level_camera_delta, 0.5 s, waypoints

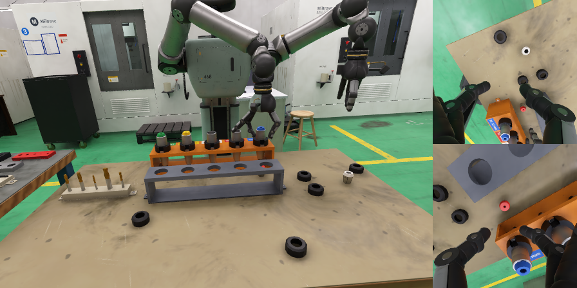R 153 277 796, 1 100 0, -91 0 42, 43, tips 0 -31 145, 23 103 129, 0 30 146, -23 101 131. L 453 185 802, -1 100 1, -37 0 -93, 44, tips 0 32 145, 23 -103 129, 0 -30 147, -23 -99 132. Base. Camera 450, -2 36 93, 100 5 0

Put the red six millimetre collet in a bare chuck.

R500597499499441500501t500500500i500499500m500500500r500502498 L500500500500500500499t500499501i500500501m500500500r500495495 B500500500
